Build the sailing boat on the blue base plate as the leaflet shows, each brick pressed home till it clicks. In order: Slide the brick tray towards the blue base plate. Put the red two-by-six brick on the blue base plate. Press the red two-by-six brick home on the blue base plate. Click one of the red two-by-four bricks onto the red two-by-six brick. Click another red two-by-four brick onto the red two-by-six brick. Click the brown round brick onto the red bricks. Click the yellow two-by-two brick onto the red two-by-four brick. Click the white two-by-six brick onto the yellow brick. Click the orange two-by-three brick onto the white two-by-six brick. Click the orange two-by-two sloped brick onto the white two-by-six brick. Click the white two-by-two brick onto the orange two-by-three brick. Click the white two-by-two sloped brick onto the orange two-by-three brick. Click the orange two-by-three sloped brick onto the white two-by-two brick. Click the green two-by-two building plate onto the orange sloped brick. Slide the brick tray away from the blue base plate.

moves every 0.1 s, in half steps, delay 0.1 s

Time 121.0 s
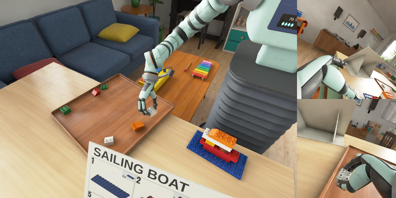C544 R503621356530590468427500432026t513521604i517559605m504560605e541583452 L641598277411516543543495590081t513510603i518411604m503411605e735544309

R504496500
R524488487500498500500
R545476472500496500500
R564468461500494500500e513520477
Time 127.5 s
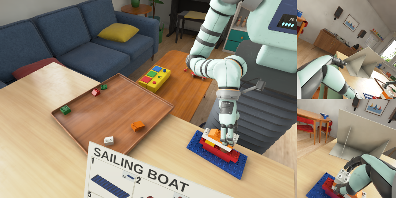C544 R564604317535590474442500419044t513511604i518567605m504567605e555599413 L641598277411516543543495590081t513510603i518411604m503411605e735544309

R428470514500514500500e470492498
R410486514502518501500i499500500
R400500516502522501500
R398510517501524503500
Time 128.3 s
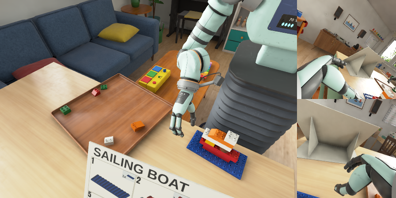C544 R524603322526591467421500439044t513511604i517568605m504568605e543595418 L641598277411516543543495590081t513510603i518411604m503411605e735544309

R400520516501524503500
R400520516502524501500
R400520516504524502500
R400520516503524503500
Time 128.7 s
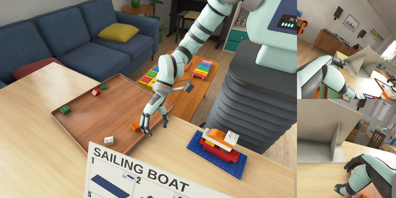C544 R499609326519591464410501456044t513511604i517568605m504568605e538592418 L641598277411516543543495590081t513510603i518411604m503411605e735544309

R402520517501522503500
R403522515501522503500
R406526514501524503500
R415526514503522503500e473482481
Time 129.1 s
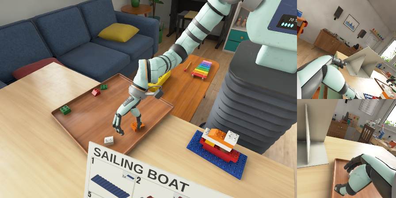C544 R480613328513592463405501469044t513511604i517568605m504568605e532589414 L641598277411516543543495590081t513510603i518411604m503411605e735544309

R426530513504518502500
R445534510502512501500
R464534508
R482520505499502502500
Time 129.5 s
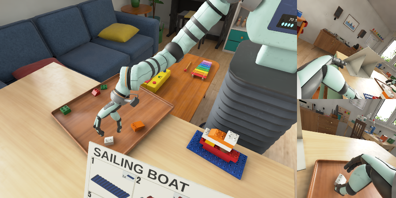C544 R465621330509592463402501480044t513511604i517568605m504568605e528586411 L641598277411516543543495590081t513510603i518411604m503411605e735544309

hold
R502498501
hold
hold
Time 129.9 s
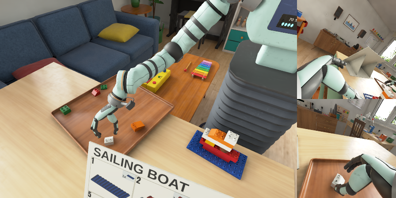C544 R463623331508592463402501481044t513511604i517568605m504568605e528586411 L641598277411516543543495590081t513510603i518411604m503411605e735544309

hold
R501498498
hold
R502498501
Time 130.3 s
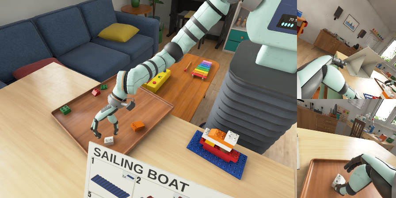C544 R463623330508592463402501481044t513511604i517568605m504568605e528586410 L641598277411516543543495590081t513510603i518411604m503411605e735544309

hold
hold
R502512501
R501526498
R500528500501500503500
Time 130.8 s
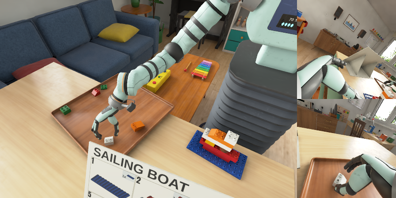C544 R463626330508592463402501481044t513511604i517568605m504568605e528586410 L641598277411516543543495590081t513510603i518411604m503411605e735544309

R501524503t500503500i500497500m500498500
R501520503t500508500i500492500m500492500
R501514503t500512500i500488500m500488500
Rt500511500i500489500m500489500
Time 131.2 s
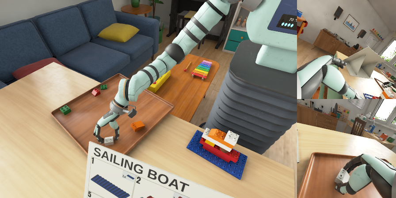C544 R463631330507593463402500481031t513517604i517561605m504561605e529587409 L641598277411516543543495590081t513510603i518411604m503411605e735544309

R499500502t500505500i500497500m500499500
Rt501516496i500492497m500498498
Rt502527491i500486495m500495497
Rt502528490i500484495m500493497
Rt502528490i499481494m500490497
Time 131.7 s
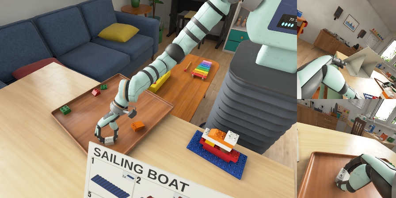C544 R463631330507593463402500481026t513521604i518559605m504560605e529586409 L641598277411516543543495590081t513510603i518411604m503411605e735544309

R501490503m500489497
R501482503t503527490
R499470502m500490497
R499460502
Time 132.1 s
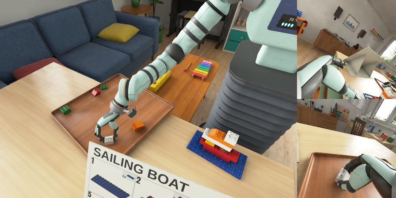C544 R463629330507593463402500481026t513520604i517558605m503559605e529586410 L641598277411516543543495590081t513510603i518411604m503411605e735544309

R502458501
R502462501
R499476502
hold
